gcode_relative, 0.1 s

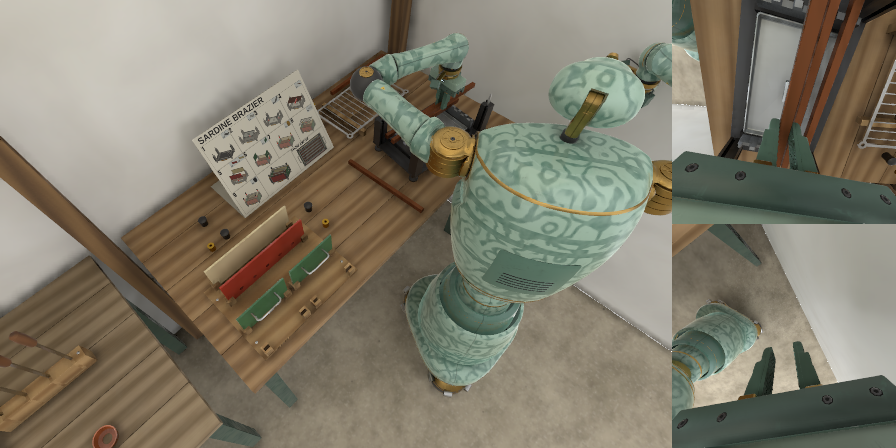R 480 -258 995, 0 0 -100, 71 -71 0, 25. L 460 273 967, 0 0 -100, 61 80 0, 14. Base. Camera -630 317 1912, 50 16 -85, 25 -97 -4

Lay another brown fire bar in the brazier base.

T2 G91 G1 X-7.2 Y5.3 Z-14.9 A0.0 B0.0 C0.0 S0.0
